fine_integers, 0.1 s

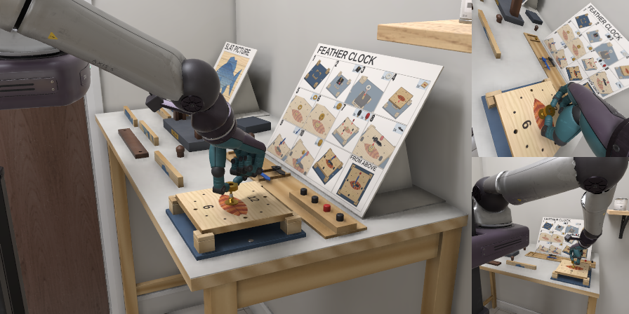R 395 -199 66, 0 1 -100, 71 71 1, 11, tips 18 29 106, 18 64 108, 6 45 63, -10 43 56, -22 42 51. Base. Camera 240 -1010 410, 19 93 -32, 98 -20 -2
39514,-19948,6632,12032,29007,111,1051,1767,2896,10634,1758,6401,10795,636,4495,6261,-1005,4338,5568,-2168,4158,5126,0,0,0

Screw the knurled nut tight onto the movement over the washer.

39487,-19997,5275,12076,28972,154,0,1818,3280,10378,1871,5783,10508,636,4497,6253,-1019,4370,5537,-2125,4155,5133,4,2,0
